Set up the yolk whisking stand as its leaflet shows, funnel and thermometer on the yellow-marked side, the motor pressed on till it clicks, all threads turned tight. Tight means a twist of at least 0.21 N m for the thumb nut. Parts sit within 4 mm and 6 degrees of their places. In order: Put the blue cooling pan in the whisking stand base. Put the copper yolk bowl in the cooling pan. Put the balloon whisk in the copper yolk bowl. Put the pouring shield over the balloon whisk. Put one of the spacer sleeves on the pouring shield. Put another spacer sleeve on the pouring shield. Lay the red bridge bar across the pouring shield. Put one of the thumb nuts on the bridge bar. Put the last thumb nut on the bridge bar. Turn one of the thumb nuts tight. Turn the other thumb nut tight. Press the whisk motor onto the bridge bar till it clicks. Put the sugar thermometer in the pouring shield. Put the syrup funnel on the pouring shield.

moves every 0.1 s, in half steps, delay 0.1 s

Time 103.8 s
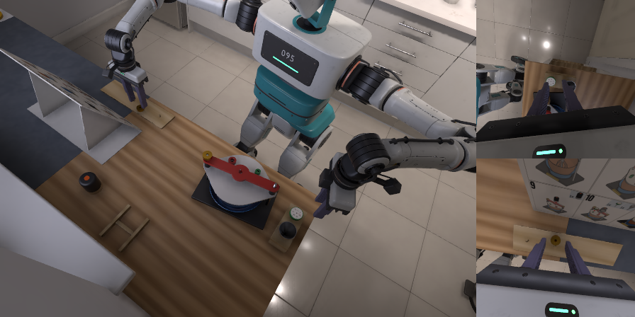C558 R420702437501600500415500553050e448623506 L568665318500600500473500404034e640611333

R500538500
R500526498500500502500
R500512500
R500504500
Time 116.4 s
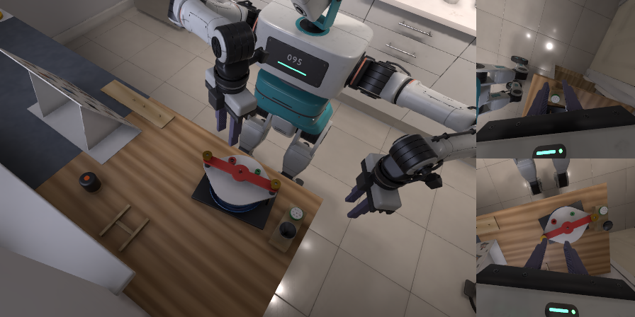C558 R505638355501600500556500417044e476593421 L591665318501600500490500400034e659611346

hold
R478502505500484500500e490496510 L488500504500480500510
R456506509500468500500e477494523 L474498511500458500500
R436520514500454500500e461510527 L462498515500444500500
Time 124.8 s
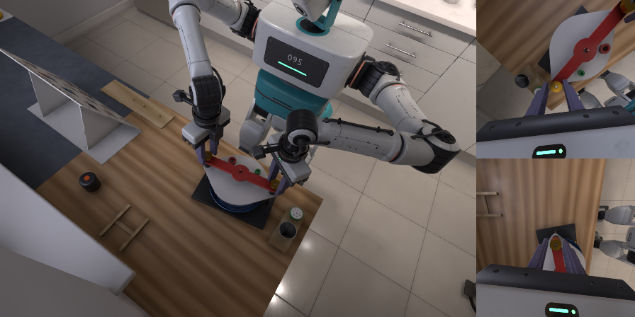C558 R491672360500600500566500575038e473585430 L541672337500600500458500591038e616613333

R498500500500392500500 L500500500500392500500e500486504
R498500500500384500500e482520501 L500500500500382500500
R500500500500382500500 L500500500500382500500
R502500500500380502500 L500500500500382500500
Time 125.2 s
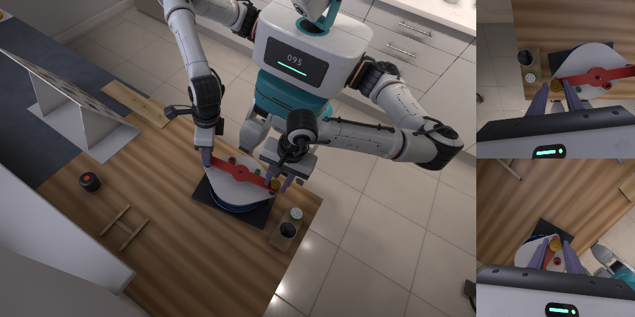C558 R491672360500600500493500600038e469589430 L541672338500600500406500534038e616611333

R500502498500380500500 L500500500500380500500e500486504
R500500500500382500500 L500500500500380500500
R500500500500382500500 L500500500500382500500
R500500500500382500500 L500500500500382500500e498482506
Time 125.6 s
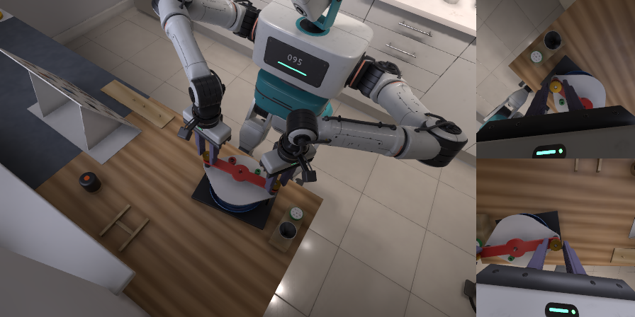C558 R491672360500600500412500547038e465596430 L541672337500600500421500439038e617608334

R500500500500382500500 L500500500500380500500
R500500500500380500500e490516500 L500500500500380500500e498480506
R500500500500380500500 L500500502500382500500
R500500500500382500500 L500500500500382500500
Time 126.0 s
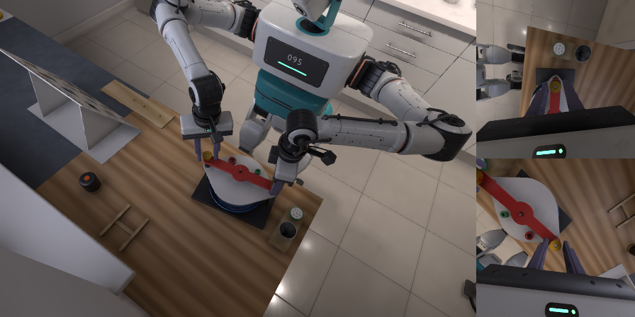C558 R491672360500600500404500471038e463599430 L541672337500600499488499401038e617605335

R500500500500382500500 L500500500502380500500e498482508
R500500500500380500500 L500498500500380500500
R500500500500380500500e496514496 L500500500500380500500
R500502500500382502500 L500500500500382500500
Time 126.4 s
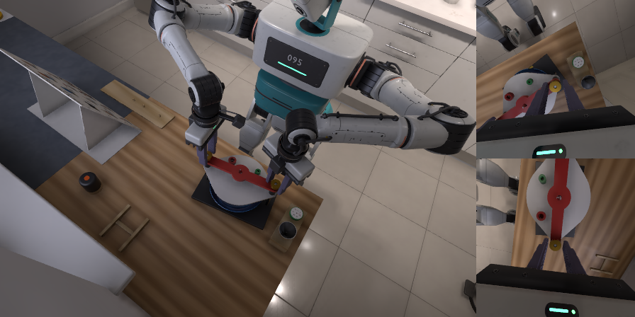C558 R491672360500600499463499407038e461604429 L541672338500600499570499428038e616601337

R500500500500382502500 L500500498500382500500e498476510
R500500500502380500500 L500500500500382500500
R500500500502380500500 L500500500500380500500
R502500500500382500500 L500500500500380502500e498476514
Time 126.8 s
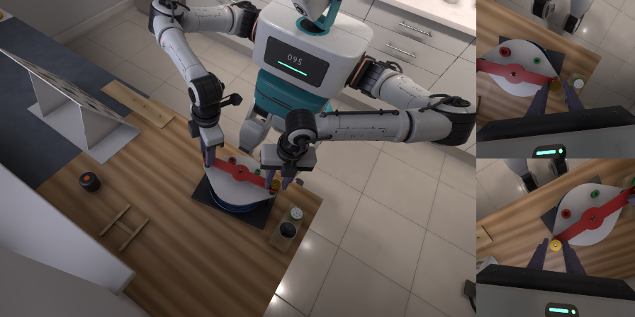C558 R491672360500600500549500413038e460607428 L541672338501600500600499509038e616596339

R500500500500382500500e496510502 L500500500500382502500
R500500500500380502500 L500498502500382500500
R500500500500408502500 L500500500500408500500
R500502500500456500500 L500500500500454500500
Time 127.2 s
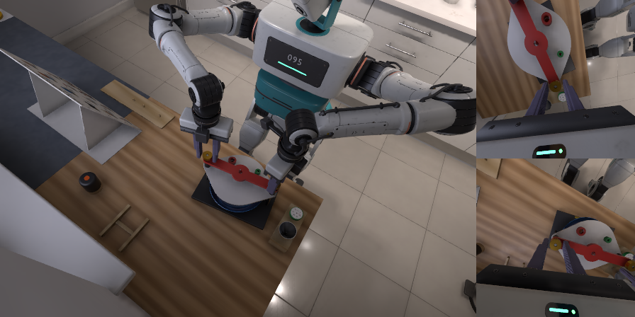C558 R491672360500600499598500482038e459610428 L541672338500600500557500582038e615591342

R500500500500488500500
L500500500
hold
R500500500500502500484 L500500500500502500484
